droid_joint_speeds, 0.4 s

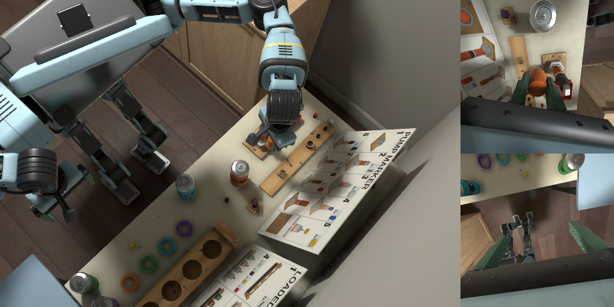R joints 24 131 36 124 139 -87 48, 333 -276 281, 0 0 -100, 0 -100 0, 110. L joints 137 33 -95 83 104 -96 -62, 568 194 178, 1 -1 -100, -92 38 -1, 29. Torso joints 384. Base. Camera 765 -255 1328, -21 28 -94, 74 67 3

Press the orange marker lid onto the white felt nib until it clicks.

[0.00, 0.00, 0.00, 0.00, 0.00, -0.01, 0.00, 0.00, 0.19, 0.34, 0.03, 0.42, 0.14, -0.12, 0.12, 0.84, -0.002, 0.000, 0.000, 0.000]
